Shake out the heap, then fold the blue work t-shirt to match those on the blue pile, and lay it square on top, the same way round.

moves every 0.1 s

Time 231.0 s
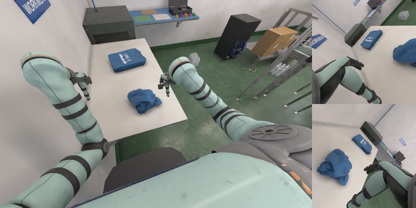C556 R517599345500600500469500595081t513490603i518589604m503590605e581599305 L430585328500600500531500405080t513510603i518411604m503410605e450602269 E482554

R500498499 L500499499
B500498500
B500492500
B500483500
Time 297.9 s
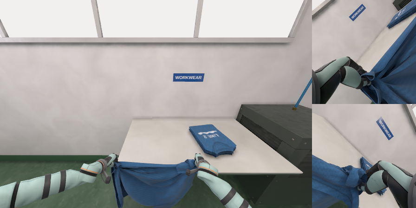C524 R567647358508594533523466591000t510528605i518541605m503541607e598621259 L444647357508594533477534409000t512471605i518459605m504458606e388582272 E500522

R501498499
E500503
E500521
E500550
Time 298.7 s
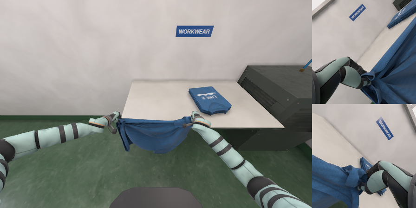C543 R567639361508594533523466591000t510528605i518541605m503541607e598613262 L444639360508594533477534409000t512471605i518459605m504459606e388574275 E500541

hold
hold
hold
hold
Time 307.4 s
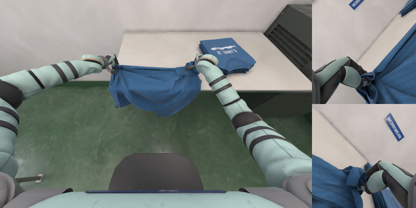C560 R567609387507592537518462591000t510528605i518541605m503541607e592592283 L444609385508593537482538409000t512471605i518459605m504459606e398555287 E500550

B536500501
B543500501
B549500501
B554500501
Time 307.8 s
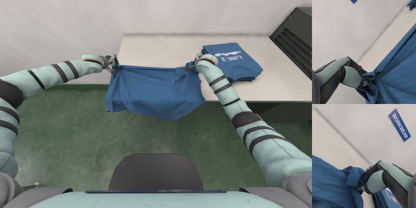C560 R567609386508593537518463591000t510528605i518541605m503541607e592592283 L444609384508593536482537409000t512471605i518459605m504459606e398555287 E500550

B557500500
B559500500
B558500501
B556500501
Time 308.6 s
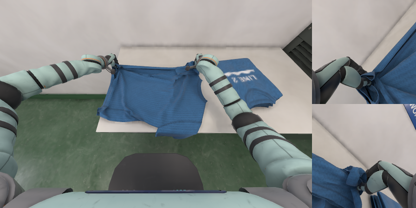C560 R567609385508593537518463591000t510528605i518541605m503541607e592592279 L444609383508593536482537409000t512471605i518460605m504459606e398555283 E500550

B522500500
B512500500
hold
hold
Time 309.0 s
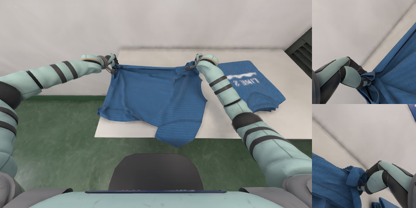C560 R567609385508593537518462591000t510528605i518541605m503541607e592592281 L444609383508593537482537409000t512471605i518460605m504459606e397555285 E500550

hold
hold
hold
hold
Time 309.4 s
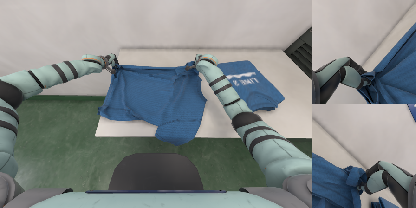C560 R567609386508593537518463591000t510528605i518541605m503541607e592592282 L444609384508593536482537409000t512471605i518460605m504459606e398555286 E500550

hold
hold
hold
hold
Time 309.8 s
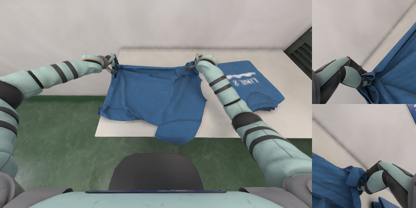C560 R567609386508593537518462591000t510528605i518541605m503541607e592592282 L444609384508593537482537409000t512471605i518460605m504459606e398555287 E500550

R500498499
R500498499
hold
hold
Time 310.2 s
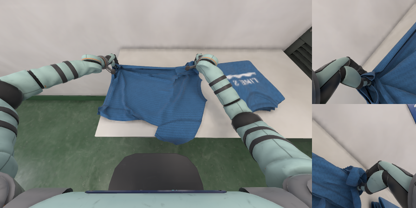C560 R567609386508593537518462591000t510528605i518541605m503541607e592592282 L444609384508593537482537409000t512471605i518460605m504459606e398555286 E500550

hold
hold
hold
hold
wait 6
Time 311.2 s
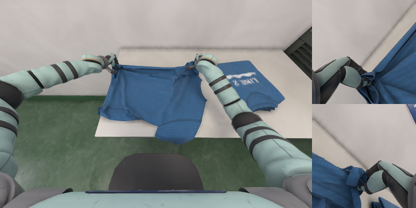C560 R567609386508593537518462591000t510528605i518541605m503541607e592592282 L444609384508593537482537409000t512471605i518460605m504459606e398555286 E500550

R501501502499500500500 L501501502
R502505505 L501505506499500500500
R503509508498500501500 L502509509498500501500
R504511511497500501500 L502511512497500501500
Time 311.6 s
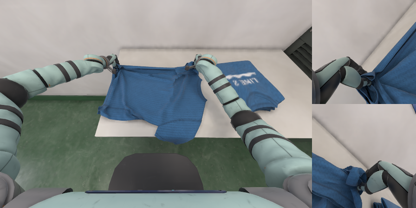C560 R568612388507593535519464592000t510528605i518541605m503541607e591591284 L444612387507593535482536408000t512471605i518460605m504459606e401556289 E500550

R504512513497500500500 L502512513497500501500
R504512512497500500500 L502511513498500501500
R503509509498500501500 L501509510498500501500
R502505506 L501505507
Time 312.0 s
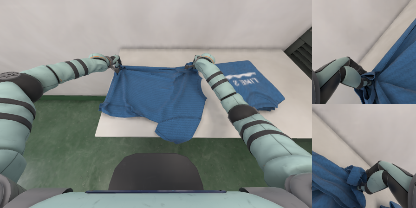C560 R569618393506595531519469593000t510528605i518541605m503541607e587588288 L445618392507595531481532407000t512471605i518460605m504459606e409556294 E500550

R501502502499500500500 Li496528481
L500499499500500501500
hold
hold
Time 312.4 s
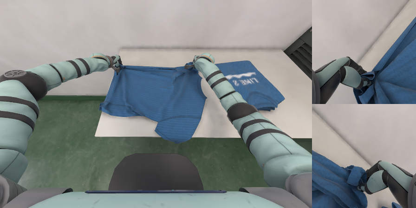C560 R569619394506595530519470593000t510528605i518541605m503541607e586587289 L445619394506595531481531407000t512471605i518460605m504459606e411556295 E500550

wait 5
Rt509544472i495471480m502482488 Lt507455471i496527482m502517489
Rt507533483i497483490m501493493 Lt505466483i498516491m501507494
Rt503505498i500507500m500514499 Lt501495497i500492500m500485500
Rt503482500i500526500m500526499 Lt500518499i500473501m500473499
Rt503476500i499524500 Lt500524499i500474500m498475499
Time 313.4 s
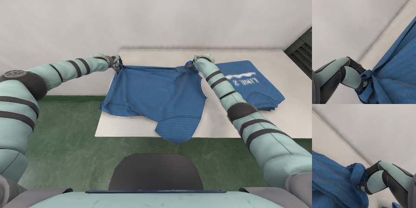C560 R569619394506595530519470593011t512528604i519550606m502554606e586587289 L445619394506595531481531407010t513471604i518450606m504445606e411556295 E500550

Rt501476500i499525499m501519499 Lt500523500i500476499m499482499
Rt500489499i499511499m501509499 Lt500511500i500490499m500493499
Ri500503500m501504500 Lt500503500m500498500
Ri500499500
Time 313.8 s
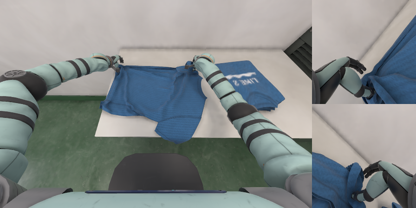C560 R569619394506595530519470593052t513507604i518571605m504571605e586587289 L445619394506595530481531407051t512492604i518429605m504429605e411556295 E500550

Li500501500
Rm500499500
L501498498
Rt500500501
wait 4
R500499500
R499499500
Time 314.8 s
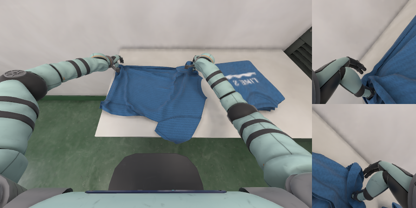C560 R569619395506595530519470593051t513508605i518571605m504571605e586587289 L445619394506595530481531407050t512492604i518430605m504429605e411556295 E500550

hold
L501499497
hold
Rt500500499 L501498498
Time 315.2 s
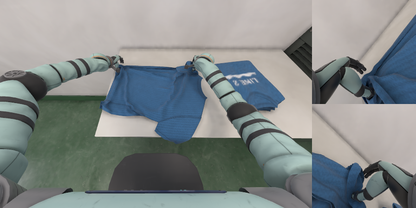C560 R569619395506595530519470593050t512508605i518571605m504571605e586587289 L445619393506595530481531407050t512492604i518430605m504429605e411556295 E500550

hold
hold
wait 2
R501490501t501500500 L499490500
R503481503 L497481502
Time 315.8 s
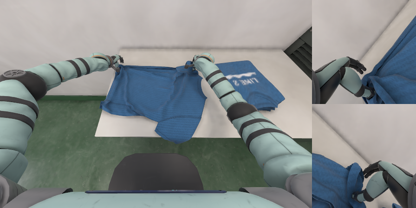C560 R569617395506595530519470593050t512508604i518571605m504571605e586586289 L445617394506595531481531407050t512492604i518430605m504429605e411555295 E500550

R505472502 L495472502
R507465501500499500500 L494465502499500500500
R509463498499497500500t500500501 L493463499498500500500e499470501
R512464495498495500500 L490463495498500500500e495471498
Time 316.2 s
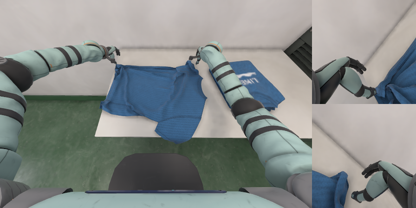C560 R572604396505595529517470594050t513508604i518571605m504571605e589582291 L442604395506595529481530406050t512492604i518430605m504429605e409544296 E500550

R513464493498494500500 L489463492498500500500
R514465491498494500500 L489466489497500501500
R513471491499496501500 L490472489
R510480492499497501500e511490499 L492480491498501500500
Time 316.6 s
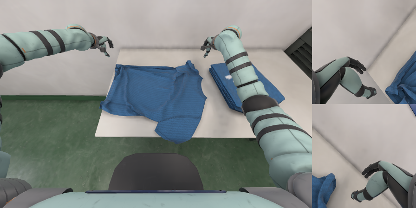C560 R578590393503596527510473596050t513508605i518571605m504571605e595577291 L436590392505596526481527406050t512492604i518430605m504429605e404534292 E500550

R506490494499498500500 L496489494
R502496497
hold
hold
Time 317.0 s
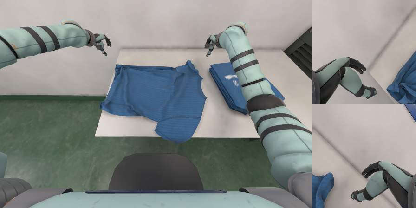C560 R579588392502596526508473596050t513508605i518571605m504571605e598576291 L435588391505597525480525405050t512492604i518430605m504429605e403532291 E500550

R498503491498498500500t500501500i500497500m500497500 L502504500498499500500t500497500i500503500m500503500
R497508483496496500500t500507500i500491500m500491500 L504511501496497501500t501494500i500504500m500502500
R496515477493495500500t500510500i500488500m500489500 L506519503494496501500t501480498i499513499m500507499
R494521472491493500500t500511500i500495500m500495500 L506524504492496501500t500496500i500503500m500502500
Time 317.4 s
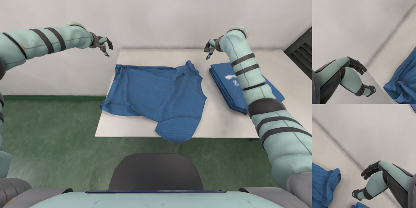C560 R578592386501598521503479598038t513513605i518563605m504563606e600579288 L437593392504598519483520403039t513485604i518435605m504432605e407535294 E500550

R494524474490492500500t500504500i500496500m500496500 L506525504492496502500t500504500i500497500
R495526478490492500500i501500500m500499500 L505525504492496502500
R496527484490492500500t500509498i500493499m500495499 L504525503491495502500m500499500
R497528489491493500500t500502500i500499500m500499500 L503525501492495502500
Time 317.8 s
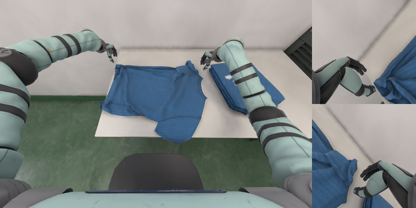C560 R576603376500600508492492599030t513518605i518560605m504560606e602583283 L438604394501600507489507401042t513487604i518433605m504433605e416543299 E500550

R498530494494495500500t500511498i499494499m500496499 L501523499495497501500
R499530497496497500500t500498500i500502500m500501500 L500522498497499500500
R499524498 L500517498
R500517499i500503501 L500512498
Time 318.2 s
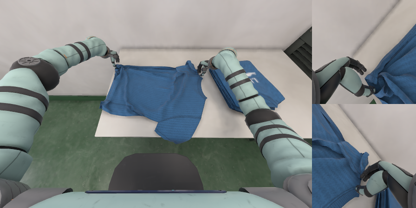C560 R575617374500600499486500599023t513523604i518558605m504558605e601586282 L439616394501600499492499400043t513489604i518432605m504432605e422551301 E500550

R500509499 L500505498
R500502498
hold
hold
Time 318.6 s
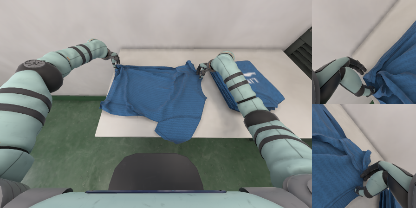C560 R575620374500600500486500599026t513520604i518559606m504559605e600587281 L439617394500600500492500400044t513489604i518432605m504432605e423552301 E500550

hold
hold
R499500500 L501502498
R499502500 L502506498
R499503500 L502508498
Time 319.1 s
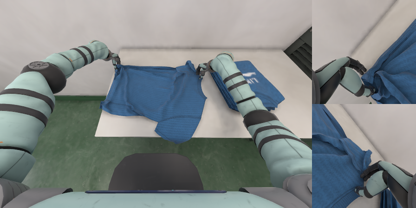C560 R575621374500600500486500599026t513520604i518559606m504559605e600587282 L439619395500600500492500400044t513489604i518432605m504432605e425554302 E500550

R499502500 L501508498
R500500500
L500500497
hold
hold
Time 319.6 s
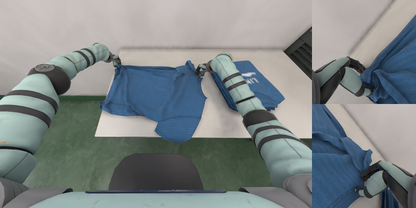C560 R575622375500600500486500599026t513520604i518558606m504559605e599587282 L439622395500600500492500400044t513489604i518432605m504432605e426556302 E500550

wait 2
L500497498
L500496498
hold
Ri501500499
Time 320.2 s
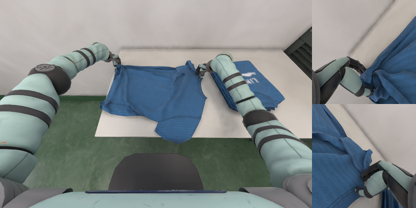C560 R575622375500600500486500599026t513520604i518558605m504559605e599587282 L439622395500600500492500400044t513489604i518432605m504432605e427556302 E500550

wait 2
Ri500501500
Ri499500501 Lt500494500i500505500m500505500
hold
Li500505500m500505500
Lt500496500i500504500m500505500
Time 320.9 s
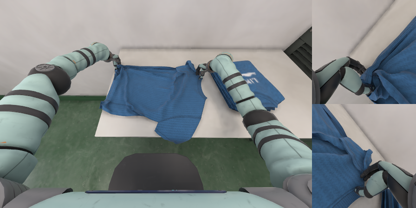C560 R575622375500600500486500599026t513520604i517558605m504559605e599587282 L439622395500600500492500400034t513484604i518437605m504437605e427556302 E500550

Lt500496500i500504500m500505500
Li500504500m500505500
Lt500496500i500504500m500505500
Lt500496500i500504500m500505500
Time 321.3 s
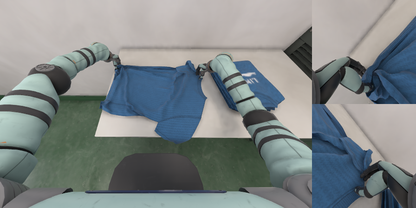C560 R575622375500600500486500599026t513520604i517558606m504559605e599587282 L439622395500600500492500400025t513480604i518442605m504443605e427556302 E500550

Lt500496500i500504500m500505500
Ri501501499 Lt500496500i500504500m500505500
Lt499496500i500504500m500505500
Ri500501500 Lt499496500i500504500m500505500
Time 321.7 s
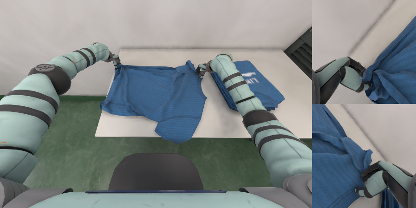C560 R575622375500600500486500599026t513520604i518558605m504559605e599587282 L439622395500600500492500400014t513475604i518447605m504449605e427556302 E500550

Lt500496500i500504500m500505500
Rt500501500i500501500 Lt500495500i500504500m500506500
Rt500507499i500497500m500498500 Lt500495500i500505500m500506500
Rt501512498i500493499m500496499 Lt500495500i500505500m500506500
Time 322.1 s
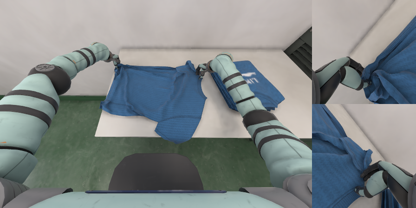C560 R575622375500600500486500599024t513522604i518559605m504558605e599587282 L439622395500600500492500400004t513470605i518451605m504456606e427556302 E500550

Rt501512497m500496499 Lt500495500i500505500m500506499
Rt500506499m500497499 Lt500494500i500505500m500505499
Rt499500500i500499500m500498500 Lt500493499i500506499
Rt499496501i500501500 Lt500497499i500507499
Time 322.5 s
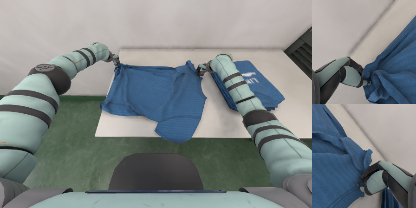C560 R575622375500600500486500599009t513532602i518552604m504554604e599587282 L439622395500600500492500400000t512469606i518455606m503458607e427556302 E500550

Lt501487496i499507497m501506497
Rt500497501 Lt503471487i498517492m501512493
Rt500498501i500502501 Lt506457475i497525485m502517490
Rt500498501m500500501 Lt508453469i497528482m501519488
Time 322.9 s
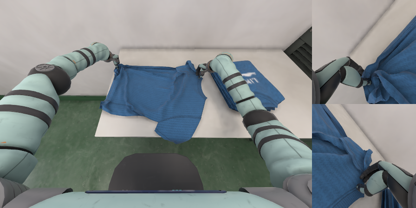C560 R575622375500600500486500599014t513528603i518554604m504554604e599587282 L439622395500600500492500400000t512469606i518458606m504458607e427556302 E500550

Rt500498501
Lm502516489
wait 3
Li496530481m502516489
R499499499
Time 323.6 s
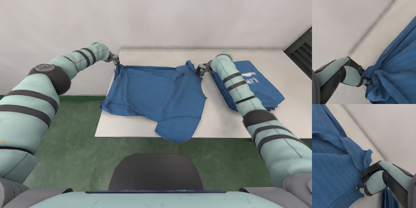C560 R575622375500600500486500599016t513526604i518555605m504554605e599587282 L439622395500600500492500400000t513467605i518457606m503461606e427556302 E500550

R499500499
Lt507455469
R500500498
hold
R500500499
Rt501510497i500493498m500496498
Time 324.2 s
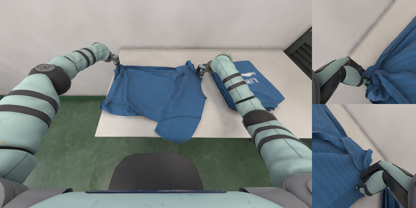C560 R575623375500600500486500599016t513526604i518555605m504554605e599588282 L439622395500600500492500400000t513466605i518457606m503461606e427556302 E500550

Rt503524490i499484494m500491496
Rt505535480i499476489m500487494
R500500499t505530480i499480489m500489495
Ri499479490m500490496
